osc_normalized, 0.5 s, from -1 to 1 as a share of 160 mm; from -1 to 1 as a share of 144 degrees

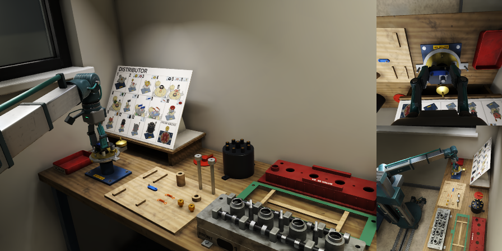R 374 -683 145, 0 0 -100, 100 1 0, 49. Base. Camera -609 -66 587, 62 -71 -34, -77 -63 -8

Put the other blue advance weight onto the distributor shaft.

[-0.148, -0.009, 0.257, 0.000, 0.000, -0.003, -0.09, 0.000, 0.000, 0.000]
